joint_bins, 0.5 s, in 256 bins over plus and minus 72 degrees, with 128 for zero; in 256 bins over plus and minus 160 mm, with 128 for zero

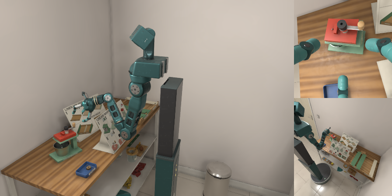R joints 10 9 143 36 -81 137, 509 6 1178, 67 1 -74, -56 -65 -51, 79, tips 0 -48 152, 41 24 153, -42 24 152. Torso joints 796. Base. Camera -343 1187 1861, 28 -89 -37, -95 -31 2

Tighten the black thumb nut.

128 127 129 127 129 128 137 128 128 128 128 128 128 128 128 128 128 128 128 128
